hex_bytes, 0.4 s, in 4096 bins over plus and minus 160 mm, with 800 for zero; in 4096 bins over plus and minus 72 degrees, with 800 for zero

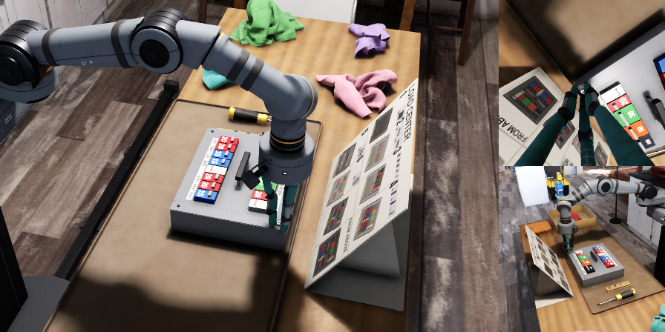R 89 916 909, 0 100 -1, -100 0 10, 16. Base. Camera 1837, 2 65 76, 100 -3 0

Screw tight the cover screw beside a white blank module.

80A7FD8007F47FD3ACE06800800800
